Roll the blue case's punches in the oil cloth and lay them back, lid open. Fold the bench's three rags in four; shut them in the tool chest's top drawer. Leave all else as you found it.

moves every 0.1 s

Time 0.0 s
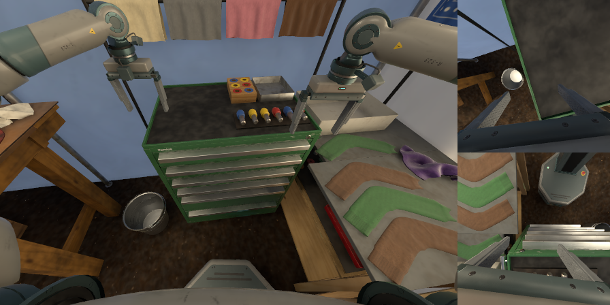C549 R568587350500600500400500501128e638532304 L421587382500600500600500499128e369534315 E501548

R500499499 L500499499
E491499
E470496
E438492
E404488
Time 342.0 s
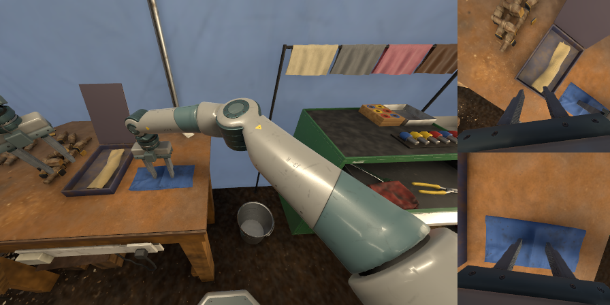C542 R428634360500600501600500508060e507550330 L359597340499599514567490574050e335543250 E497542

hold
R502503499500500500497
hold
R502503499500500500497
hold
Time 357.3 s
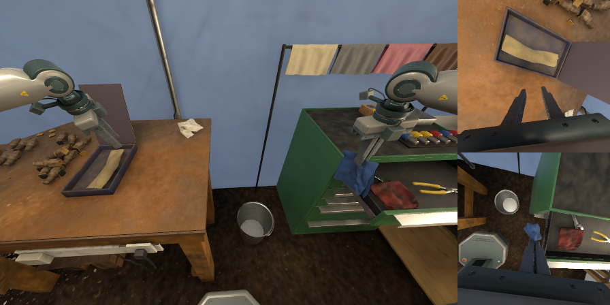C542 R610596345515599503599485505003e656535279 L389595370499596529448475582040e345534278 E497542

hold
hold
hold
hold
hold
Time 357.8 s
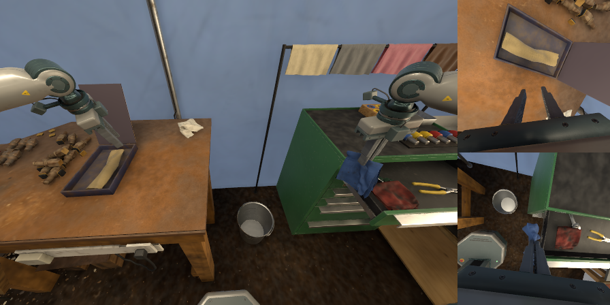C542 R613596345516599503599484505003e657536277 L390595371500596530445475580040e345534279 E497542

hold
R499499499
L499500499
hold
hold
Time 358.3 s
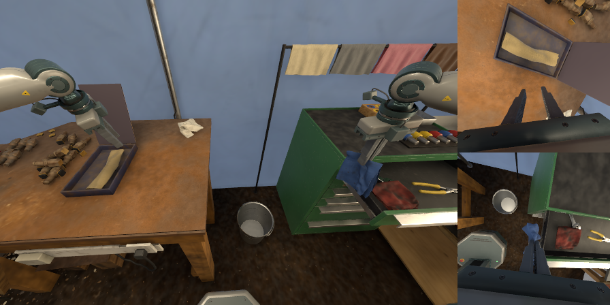C542 R613596345516599503599484505003e656536277 L390595371500596530445475580040e345534278 E497542

hold
hold
R521499498501500499500 L505499504501496499500
R543499498501500498500 L511499510501491498500
R563500497501500498500 L517499515502487496500
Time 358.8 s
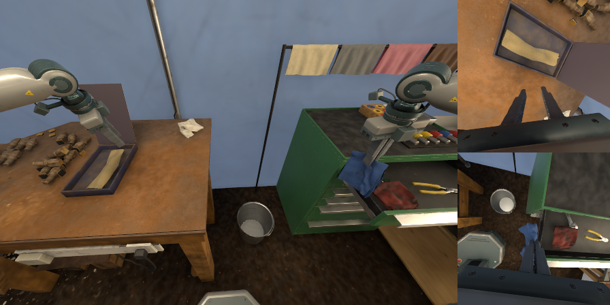C542 R620596345517599504598483505003e658537275 L392595373500595530441476577040e346534280 E497542

R572500496501500497500 L520498517502485496500
R574501496 L520499517503485496500
R574500495501500496500 L519499517503485496500
R573499496501500496500 L518499517503485495500e514494519
R573499496501500495500 L519499518503484495500
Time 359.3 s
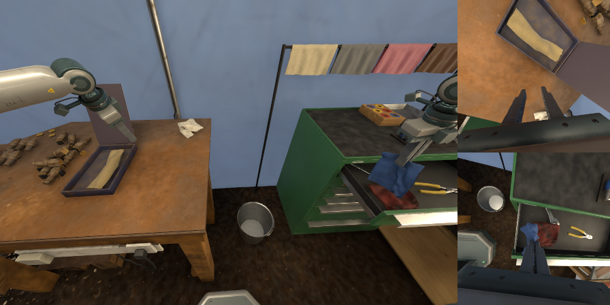C542 R648596344520598505598480505003e662545262 L399595380499594533426477563040e350533287 E497542

R573499496 L519499518503484495500
R572500496500500496500 L520500518503485495500
R570501497500500496500 L520501519503485495500
R567502498501500495500 L520502521503486495500
R565502499501500495500 L521504522503486495500
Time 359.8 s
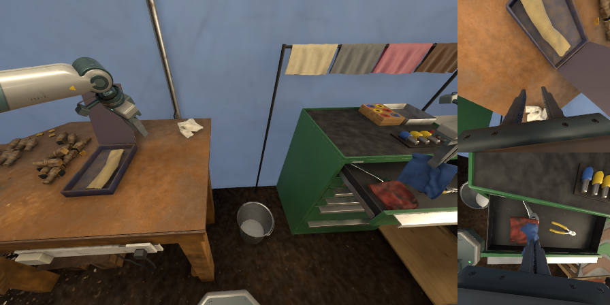C542 R675597343524597505597476505003e664548257 L407595388498593536413480546040e356531294 E497542

R563503500501500495500 L521505523503486494500
R562502501501500495500 L522506523503486494500
R562503501501500494500e498496506 L522505524503486494500
R561502501501500494500e497494508 L522505524503487494500
R561502501502500495500e498493510 L522505524503487494500
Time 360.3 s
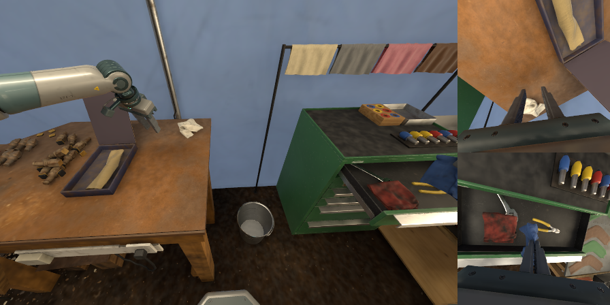C542 R699599344529596505596471505003e663548257 L415598397498592539405486528040e363532303 E497542

R561502501502500495500e497492514 L521506524503487494500
R561502501502500495500 L522505524503486494500
R561502501501500495500 L522505524503486494500
R561502502501500495500 L521505523503486494500
R557504502501500495500 L521505523503487495500
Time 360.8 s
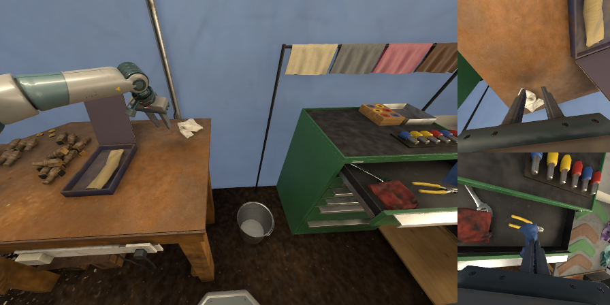C542 R720601344532594506594467504003e662545263 L423600406498591541401492512040e371534311 E497542

R551507501501500495500 L519505523503488495500
R540512500 L517506522503490496500
R529518500501500497500 L515508520503492496500
R518523501 L513508519502494497500
R511525500 L511508518502495497500
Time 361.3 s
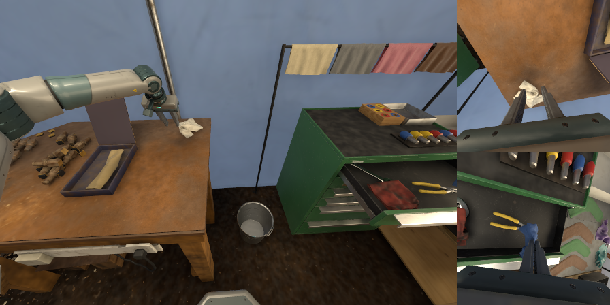C542 R736608344536593507593463504003e659545272 L430603416497590544400498497040e379536317 E497542

R507523500 L509507515502496498500
R504519499 L507506512
L504503507501498499500
R500505498
hold
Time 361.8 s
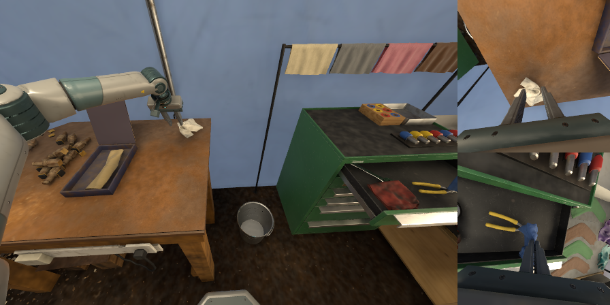C542 R738614345537593507593463504003e658547274 L433605420497589545400500494040e384538320 E497542

L499499499
R498498499
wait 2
L499499499
hold
R497497499 L498499499
hold
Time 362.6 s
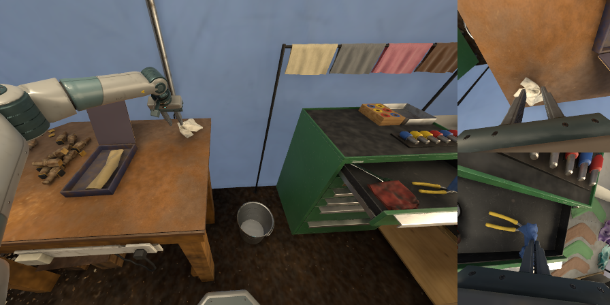C542 R738614345537593507593463504003e658548275 L433605420497589545400500494040e384538321 E497542

R497497498
hold
R498498498
hold
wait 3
E497500
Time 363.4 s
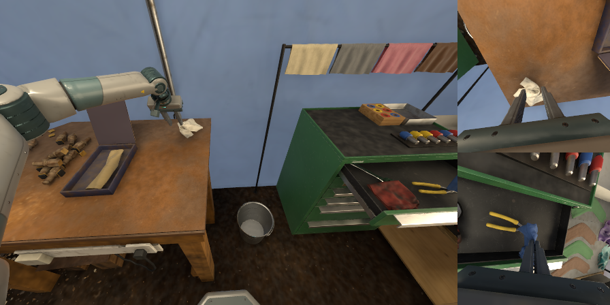C542 R738614345537593507593463504003e658547274 L432605420497589545400500494040e384538320 E497542

E483500
E462500
E449500
E456500
hold
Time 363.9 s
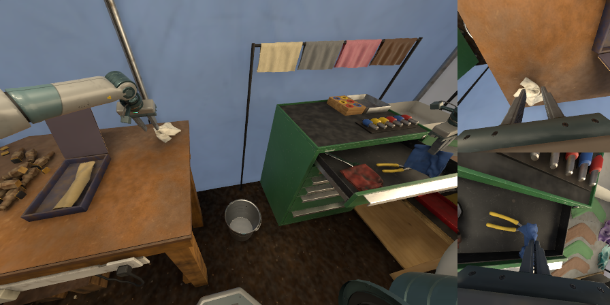C542 R715614383535593513591463519003e649547300 L402605406490589544403500477040e370538300 E487542

hold
hold
hold
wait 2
R498501497
R496505497501500499500
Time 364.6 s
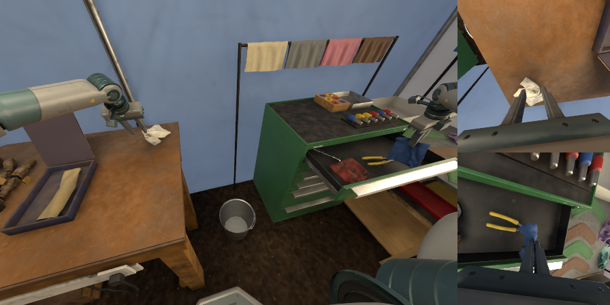C542 R709614392534593515590463523003e646548306 L394605402488589543404500473040e367538295 E485542

R495511495501501498500
R493516495
R491518494501500498500
R489519494501500497500
R486518493501500497500
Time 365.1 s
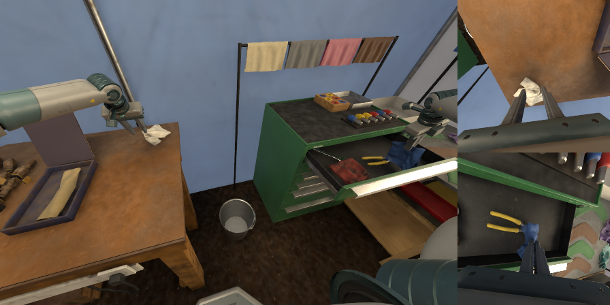C542 R707620390536592515589461522003e648550301 L394605402488589543404500473040e367538295 E485542

R483516493501500497500
R482515493501500497500
R481514493501500497500
R482514493501500497500
R481513493501500497500
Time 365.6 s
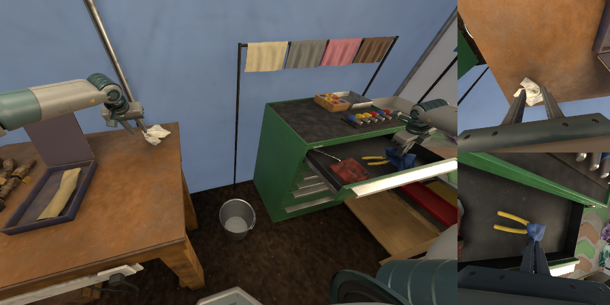C542 R700627388541590516587456522003e652552295 L394605402488589543404500473040e367538295 E485542

R481513493501500497500
R481513493501501497500
R480512494501500496500
R480512494501500496500
R480512493501500496500
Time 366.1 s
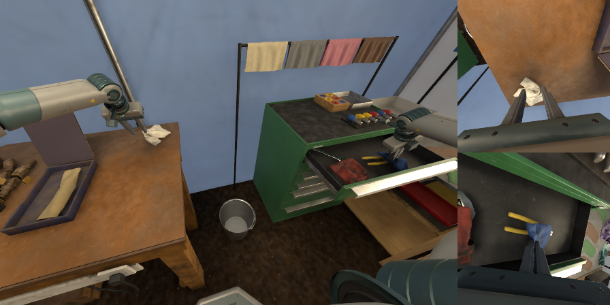C542 R693632386545588517585452521003e653553292 L394605402488589543404500473040e367538295 E485542

R480512493501500497500
R480512493501500497500
R480512493501500497500
R480512493501501497500
R480511493501501496500
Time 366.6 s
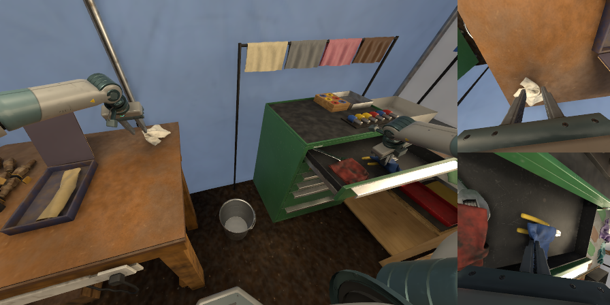C542 R686638384549585518583448520003e654555290 L394605402488589543404500473040e367538295 E485542

R479510493
R479509493501500497500
R481507494
R484505495501500498500
R490502496
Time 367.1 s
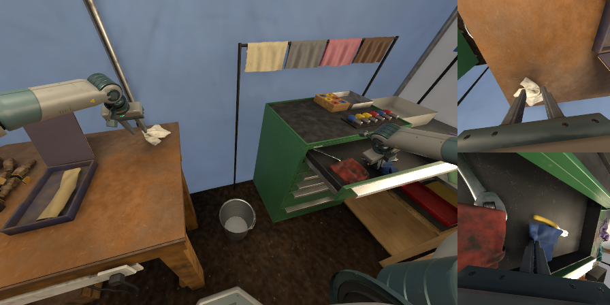C542 R679641382552583519581445519003e654555290 L394605402488589543404500473040e367538295 E485542

R494501497
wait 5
R500498499
hold
hold
R498498499501500498500
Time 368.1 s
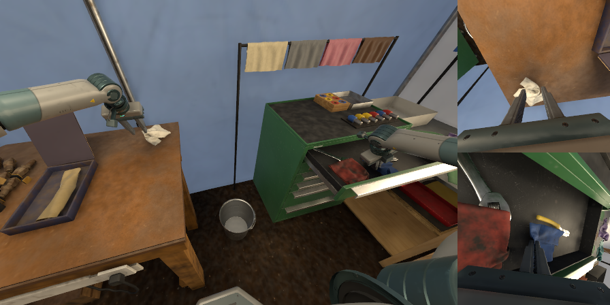C542 R677642382553583519581444519003e654555290 L394605402488589543404500473040e367538295 E485542

R496498498501500495500
R494498497502500492500
R492498496503500490500
R490497496503500489500
R490497496503500488500
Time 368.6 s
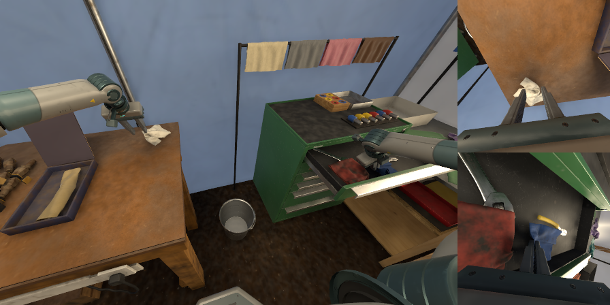C542 R676642381560577521575436517003e654556291 L394605402488589543404500473040e367538295 E485542

R490497497503501489500
R492497497503501491500
hold
R497498498501500497500
hold
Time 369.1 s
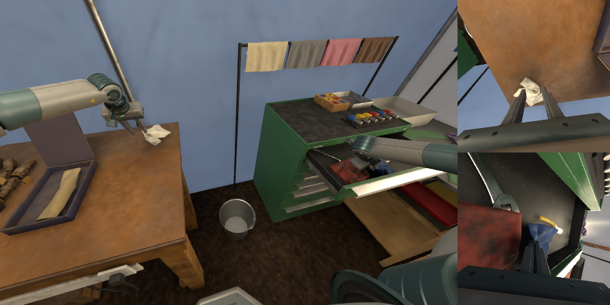C542 R673642380568569523568428514003e653556293 L395605402488589543404500473040e368538295 E485542

hold
R499498499
hold
R499498499500500500515
hold
hold
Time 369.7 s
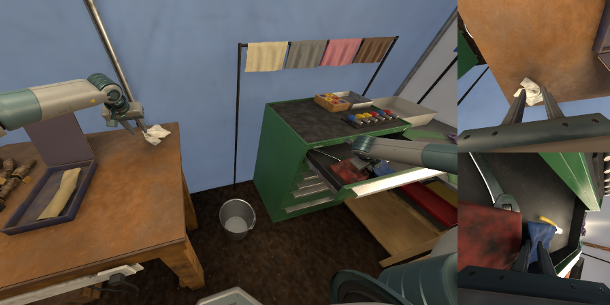C542 R673642380569569523568428515018e653556293 L395605402488589543404500473040e367538295 E485542

hold
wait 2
R497495498
R494492497
R489487495
R485483494
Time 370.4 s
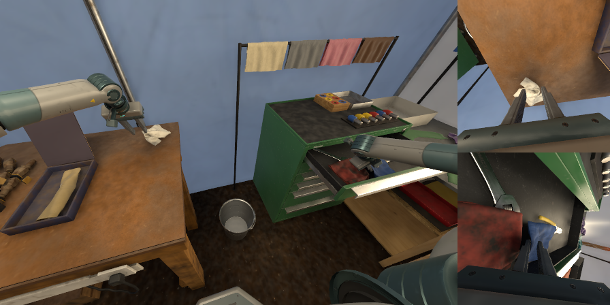C542 R672641380569569523568428515018e653556293 L395605402488589543404500473040e367538295 E485542

R482480493500500501500
R481478493499500503500
R483475493498500507500
R484472494496500511500
R486468495494500516500
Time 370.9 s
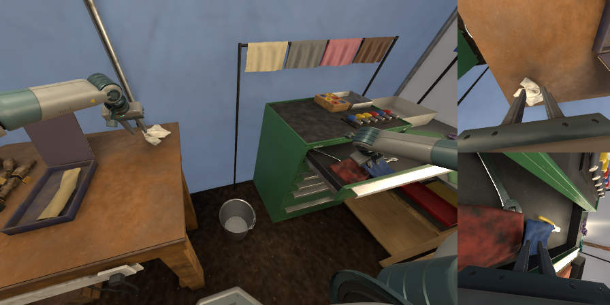C542 R665632378564573522572432516018e655555289 L395605402488589543404500473040e368538295 E485542

R487467495493499519500
R489470496494499519500
R490475497495499516500
R493483497497500511500
hold
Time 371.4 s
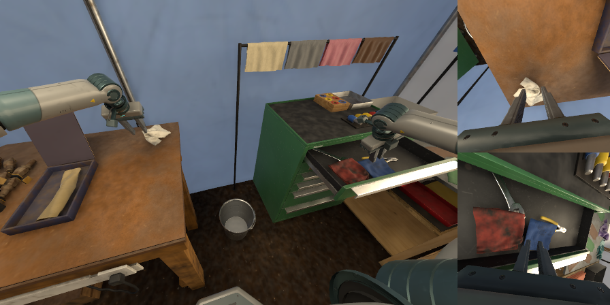C542 R661623377547586516584450521018e656554285 L395605402488589543404500473040e367538295 E485542

hold
hold
hold
R490492497498497502512 L499500499501499500490
R480485495496495505500 L499501501501497500500e505498504
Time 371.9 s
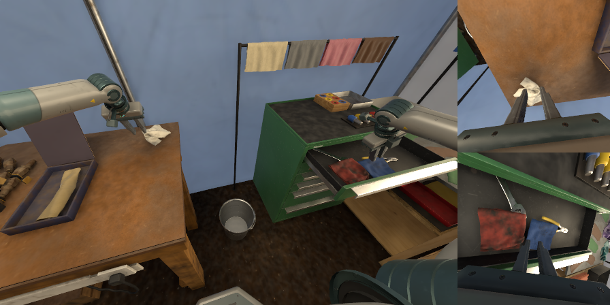C542 R660621376544588515586454522020e656554285 L395605402488589543404500473033e367538295 E485542

R464475492493491510500 L500502502501495499500
R452467489491488513500 L500503504501494499500
R442463487490486516500 L500504504501493499500
R437463486490485516500 L501505505501493499500
R433468486491484516500 L501505505501492499500
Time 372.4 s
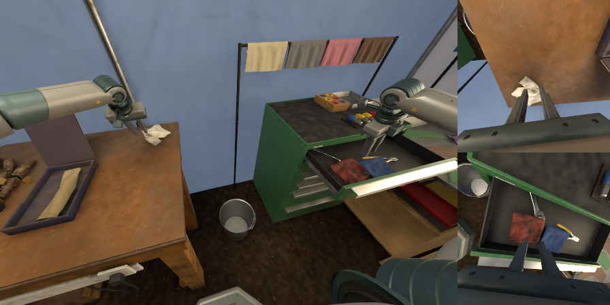C542 R643610373527596511587471539030e656552286 L395607404486589543406501466030e370538297 E485542

R431474486492483515500 L501504505500491499500
R428481487494482514500 L501504505500491499500
R426485487495481514500 L501504505500491499500
R424489487496481514500 L501504506500491498500
R424490487496481514500e491488517 L501504505500491498500
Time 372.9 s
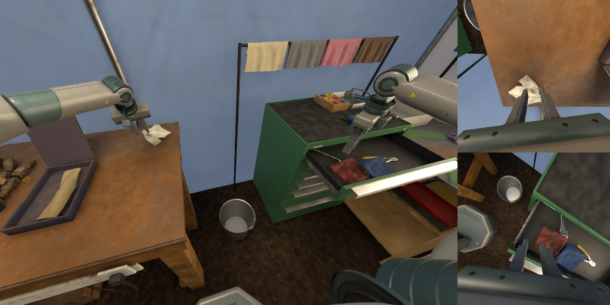C542 R613602368505600507577492563030e654550291 L395609407482589541411503454030e373539300 E485542

R423490486497481514500e490486519 L501503505500491498500
R424489486497481514500 L502503505500491499500
R424489486497481514500 L501504505500490499500
R424489486497481514500 L502504505500491499500
R424490486497481514500 L501504505500490499500
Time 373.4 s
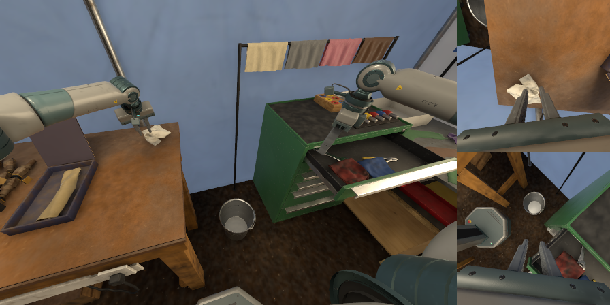C542 R587599364488599502561505579030e650545298 L396611409479590539417504445030e378541304 E485542

R424490486497481514500e482487529 L501504505500491498500
R424490486497481514500e480486530 L501504505500491499500
R424490486498481514500 L502504505500491499500
R424492488500481515500 L502505506500490499500
R424494489502482517500 L503507506499490500500
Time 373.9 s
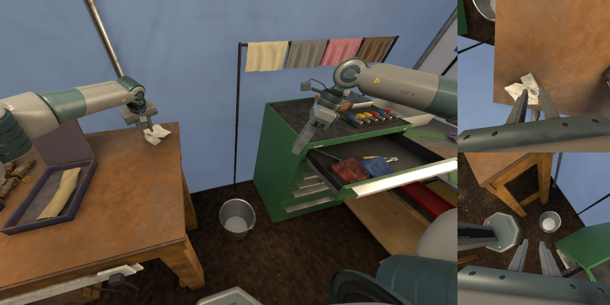C542 R556595358470595493535518592030e643540309 L397612412475590535425505434030e384542307 E485542

R423496490504483518500 L502508507499489500500
R423496491505484519500e480500526 L502509507499489501500
R423497491506484520500e479501526 L501509507499489501500
R422497491506484520500 L502509507499489501500
R423497491507484520500 L502510507499489500500
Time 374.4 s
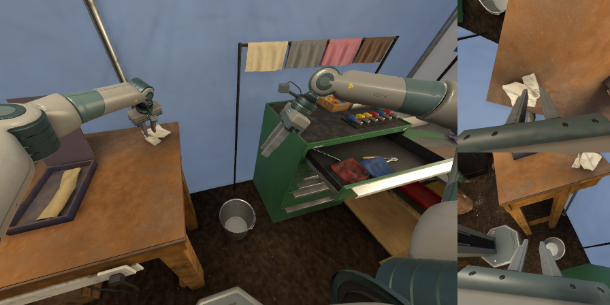C542 R527594355450586490509517598030e636540318 L398616415470591529436504423030e393545313 E485542

R423496491507485520500 L502510507499489500500
R423496491507485520500 L503510507498489501500
R423496491506485520500e466512533 L503509507498489501500
R423496490506484520500 L503510506498489501500
R426496491506485520500 L503509506499489501500
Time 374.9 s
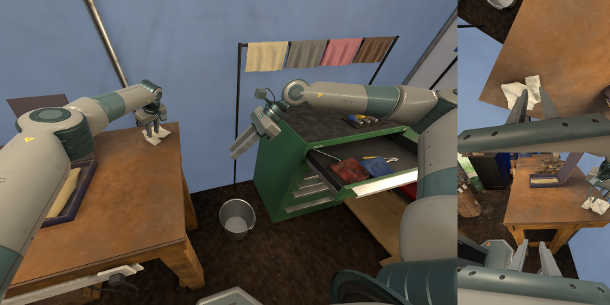C542 R498593352432572484485508599030e624543330 L399621418466591522448501415030e407550319 E485542

R435497492506487517500 L502508505499491501500
R448497493505490514500 L502506503500492501500
R466498495
R482498496502497505500
hold
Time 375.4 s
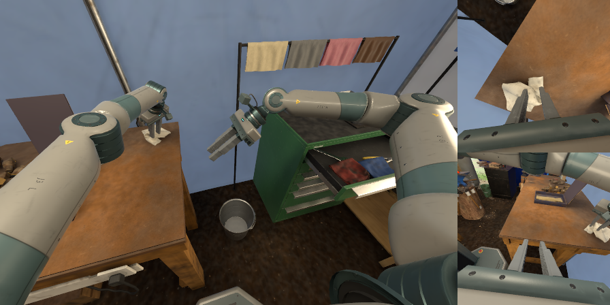C542 R482593349425562479473501596030e614549338 L400623420464591519455500411030e421554322 E485542

L499499495
L499499495500500500500
hold
L499499496
R499499499
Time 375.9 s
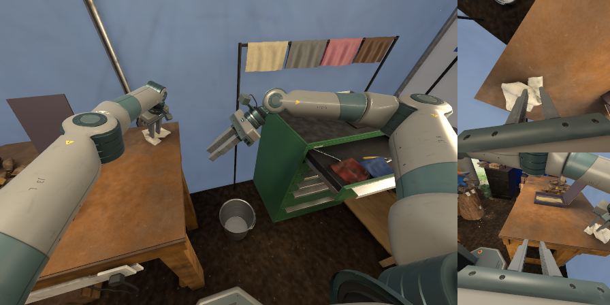C542 R482593350424562479473500596030e614550338 L400623420463591518455500411030e421555322 E485542

L500499496
hold
L500500496
L500503495
L501507495
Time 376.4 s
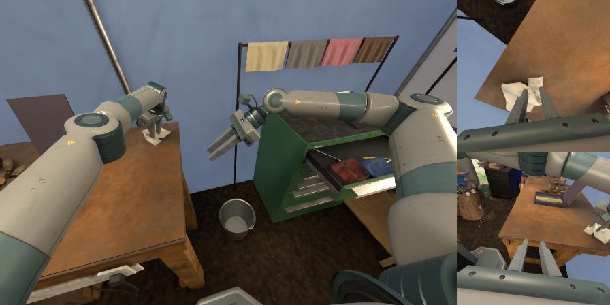C542 R481593350424562479473500596030e614550338 L400624420463591518455500411030e422555322 E485542

L501512494
L501517493
L501519493
L500519494
L501515495
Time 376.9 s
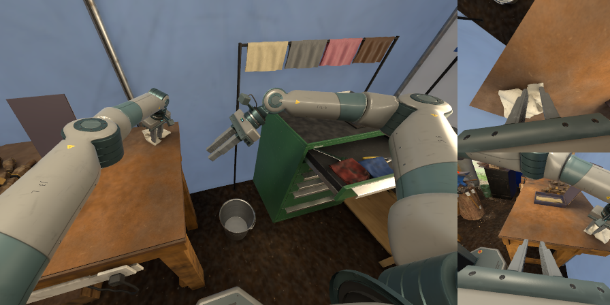C542 R481593350424562479473500596030e614550338 L400630420463591519455500411030e420558322 E485542

L500511496
L501506496
hold
hold
L499499496
hold
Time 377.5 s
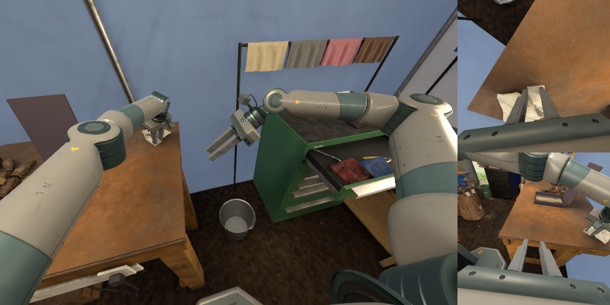C542 R481593350424562479473500596030e614550338 L401633419463591518455500411030e420560322 E485542

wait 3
L499499496
L499500497
hold
L499501497
hold
hold
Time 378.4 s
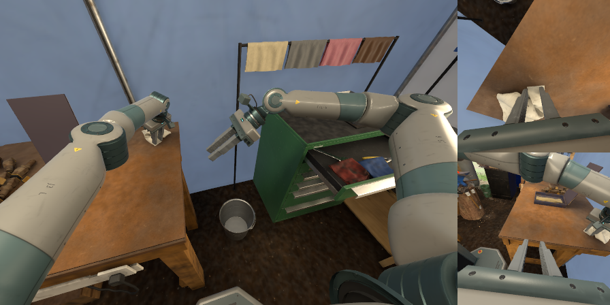C542 R481593350424562479473500596030e613550338 L400633420463591518455500411030e422560322 E485542

hold
L500501496500500499490
L500501496500500499490
L500501496500500500490
L500501496500500500490
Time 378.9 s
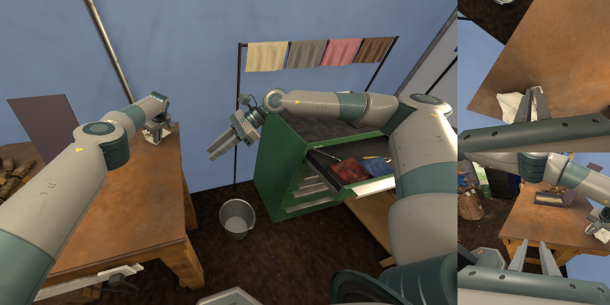C542 R481593350424562479473500596030e613550339 L400633420464591518455500411011e422561322 E485542

L500501496500500500495
L500502496500500500495
hold
hold
hold
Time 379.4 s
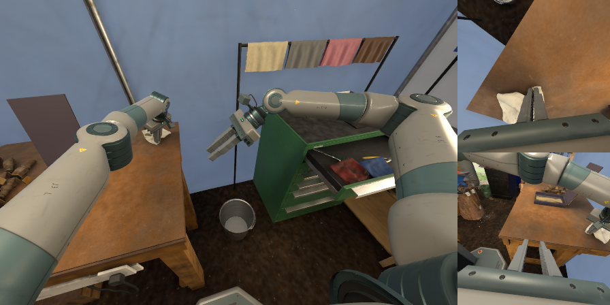C542 R481593350424562479473500596030e613550339 L400633420463591518455500410003e424561323 E485542

hold
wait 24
L499502496
hold
hold
hold
